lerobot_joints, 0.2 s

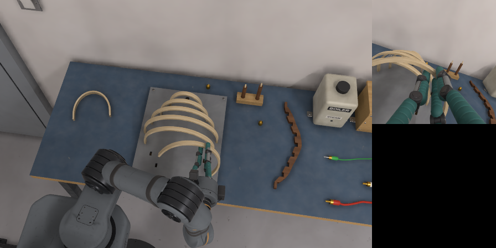R joints 11 100 53 122 36 96 -86, 394 -299 221, 98 5 -20, 20 -48 86, 14. Torso joints 847. Base. Camera -140 -319 1400, 46 7 -88, 15 -99 0
{"j1.pos": 10.9, "j2.pos": 100.4, "j3.pos": 53.2, "j4.pos": 122.5, "j5.pos": 36.2, "j6.pos": 96.0, "j7.pos": -85.9, "grip.pos": 11, "t1.pos": 846.8, "forward.pos": 0.0, "left.pos": 0.0, "turn_left.pos": 0.0}

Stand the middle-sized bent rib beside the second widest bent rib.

{"j1.pos": 6.4, "j2.pos": 105.8, "j3.pos": 58.5, "j4.pos": 126.4, "j5.pos": 36.7, "j6.pos": 96.7, "j7.pos": -102.8, "grip.pos": 0, "t1.pos": 846.8, "forward.pos": 0.0, "left.pos": 0.0, "turn_left.pos": 0.0}
